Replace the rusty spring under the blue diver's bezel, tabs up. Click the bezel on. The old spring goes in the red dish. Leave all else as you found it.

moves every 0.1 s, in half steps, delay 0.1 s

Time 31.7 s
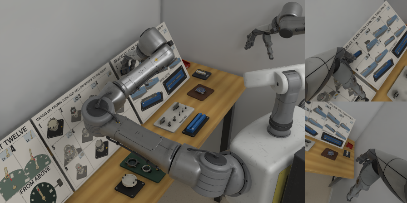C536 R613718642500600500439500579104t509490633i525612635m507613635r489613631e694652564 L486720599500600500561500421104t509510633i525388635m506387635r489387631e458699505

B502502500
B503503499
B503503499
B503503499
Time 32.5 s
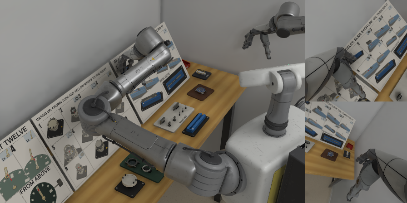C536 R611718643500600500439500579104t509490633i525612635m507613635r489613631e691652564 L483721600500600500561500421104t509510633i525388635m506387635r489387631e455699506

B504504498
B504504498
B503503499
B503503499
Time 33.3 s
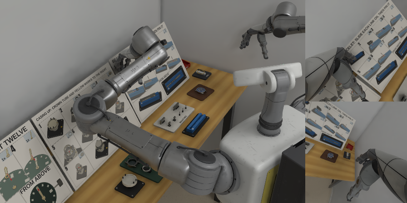C536 R607718643500600500440500580104t509490633i525612635m507613635r489613631e688652564 L480720602500600500560500420104t509510633i525388635m506387635r489388632e451699508

Lr499498499
B501501500
hold
hold
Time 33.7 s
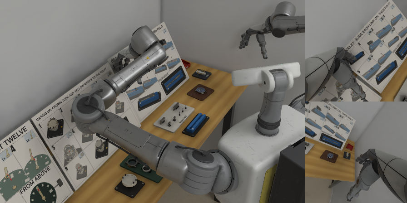C536 R607719644500600500440500580104t509490633i525612635m507613635r489613631e687652564 L479721602500600500560500420104t509510633i525388635m506387635r488387631e450699508

Lr500498500
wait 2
Lr500501500
Li498500500m499513500r500506501
Li495500500m498542489r499531499
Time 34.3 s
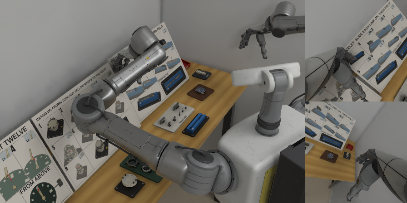C536 R607719644500600500440500580104t509490633i525612635m507613635r489613631e687652564 L479721602500600500560500420104t509510633i525388635m506387635r488386631e450699508

Li493500500m500559463r500563474
Li494500499m501546449r500557451
Lm502520461r502530448
Lr501507471
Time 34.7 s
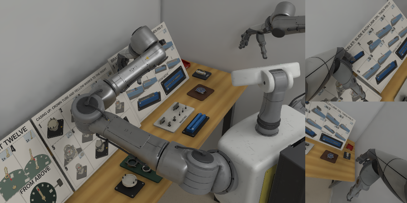C536 R607719644500600500440500580104t509490633i525612635m507613635r489613631e687652564 L479721602500600500560500420075t509510633i518389635m506449598r488450604e450699508

Lm500500495
Lr500500495
Rt500501500i500502499
Rt502515504i501507497m500507499r500502499
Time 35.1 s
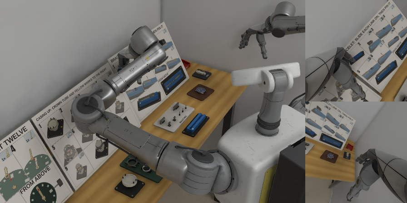C536 R607719644500600500440500580104t509490633i525612635m507613635r489613631e687652564 L479721602500600500560500420072t509510633i517392636m506453581r489457574e450699508

Rt509554503i502524488m499522496r498512496
Rt515587487i503536476m499540485r496528487
Rt517589469i503532475m498536483r494533482
Rt513561465i502518483m499522486r495522486
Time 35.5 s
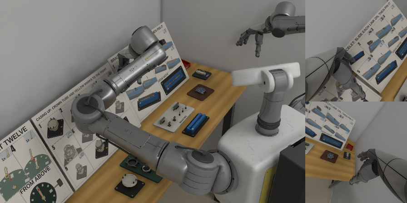C536 R607719644500600500440500580088t514526638i526630627m506630633r487622629e687652564 L479721602500600500560500420072t509510633i517392636m506453581r489456572e450699508

Rt507530476i501507492m499513488r497511491
Rt502508493r499506494
Rt500501499i501496504m500485511r500498502
Rt499494501i502486513m500425524r502455521
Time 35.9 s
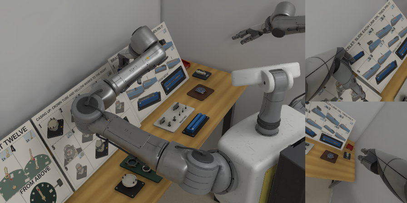C536 R607719644500600500440500580040t530603603i529654606m505664612r482652610e687652564 L479721602500600500560500420072t509510633i517392636m506453581r489456572e450699508

Rt498489500i503477518m501387488r506402504
Rt498487498i502474516m501410444r507400453
Rt498489499i501483509m501460442r505443436
Rt499493499i499489504
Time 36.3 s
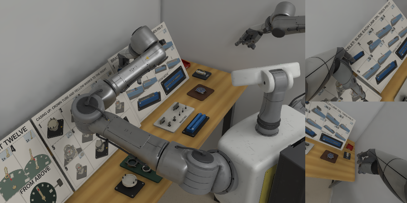C536 R607719644500600500440500580000t528593603i531626629m505549602r488552609e687652564 L479721602500600500560500420072t509510633i517392636m506453581r489456572e450699508

Ri500498500m500500492
Rt500498499i500503498m500500497r500501494
R498502496502498501500i501505497m500500497 L504500498502502501500t501495501i499500500
R493514496502494504500i501505497e517528521 L514506504503506499500t501492501i499503500
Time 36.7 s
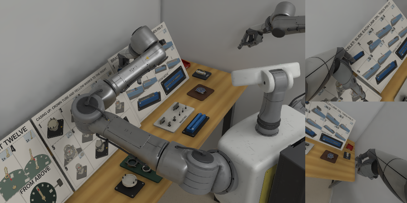C536 R607719644500600500440500580000t527585603i530614634m505543575r489540566e687652564 L479721602500600500560500420072t509510633i517392636m506453581r489456572e450699508

R486528496506488506500i501504497m501500497e528542531 L530514513506510499500t502490501i500507500
R481542497508482510500i501504497 L549524523510518499500t502490500i501509500
R477548494508480513500i500504497 L562532529516524498500t501491499i500509499
R476550493508478513500i500504497m500500497 L570538535518528498500t502491496i500509495
